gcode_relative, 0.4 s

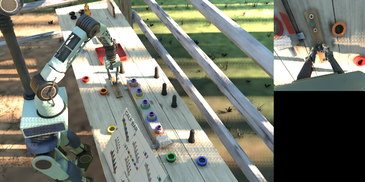R 387 356 37, 0 0 -100, -99 -13 0, 28. Base. Camera 309 -1188 1268, 11 75 -65, 98 -19 -5

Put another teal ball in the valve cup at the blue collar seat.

G91 G1 X0.0 Y0.0 Z0.0 A0.0 B0.0 C0.0 S11.3
